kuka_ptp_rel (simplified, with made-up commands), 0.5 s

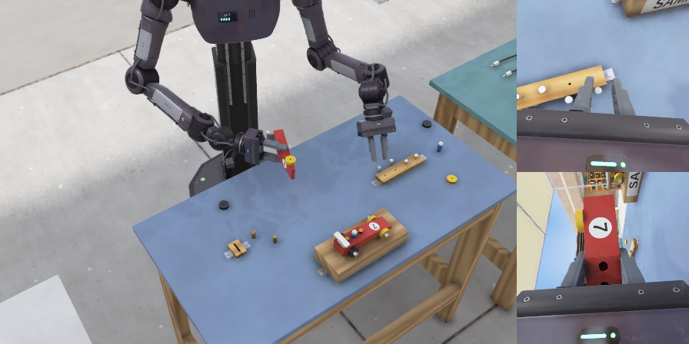R joints 15 25 -45 90 -15 15 -65, 527 76 130, 50 87 0, 0 0 -100, 44. L joints 2 12 26 101 -53 -61 -143, 549 383 82, 61 3 -79, 6 -100 1, 26. Torso joints 812. Base. Camera 1763 -165 1396, -68 9 -73, 16 99 -3

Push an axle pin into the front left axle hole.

R: PTP_REL {A1 -0.01, A2 0.03, A3 0.02, A4 0.16, A5 -0.01, A6 -0.14, A7 0.04}
R: GRIP(33.6)
L: PTP_REL {A1 -2.19, A2 1.43, A3 -2.03, A4 -1.69, A5 5.77, A6 3.26, A7 -2.57}
